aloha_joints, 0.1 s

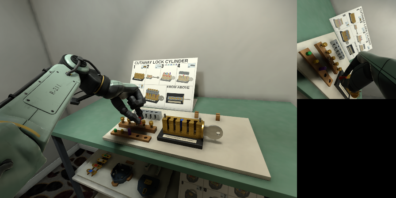R joints -53 -16 120 -43 -78 18, 408 180 115, 27 -44 -86, 91 42 8, 0, tips 20 41 148, 22 67 150, 8 53 77, -13 50 69. Torso joints 772. Camera 155 -201 358, 58 73 -36, 75 -65 -10
[-0.926, -0.271, 2.094, -0.753, -1.360, 0.311, 0.00, 0.020, 0.041, 0.148, 0.022, 0.067, 0.150, 0.008, 0.053, 0.077, -0.013, 0.050, 0.069, 0.772]

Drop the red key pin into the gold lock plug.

[-0.804, -0.274, 2.186, -0.690, -1.352, 0.160, 0.00, 0.021, 0.052, 0.146, 0.023, 0.057, 0.146, 0.008, 0.054, 0.076, -0.013, 0.052, 0.067, 0.772]
